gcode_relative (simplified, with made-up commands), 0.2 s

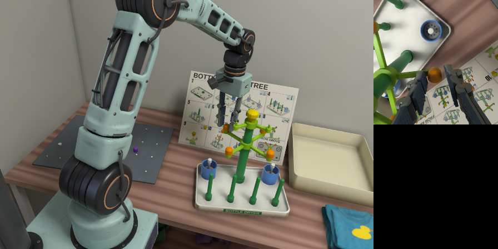R 484 -206 213, 0 -1 -100, 42 91 0, 32. Base. Camera -325 -262 747, 80 19 -57, 27 -96 5

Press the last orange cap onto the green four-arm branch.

G91 G1 X0.0 Y0.0 Z0.0 A0.0 B0.0 C0.0 S33.8
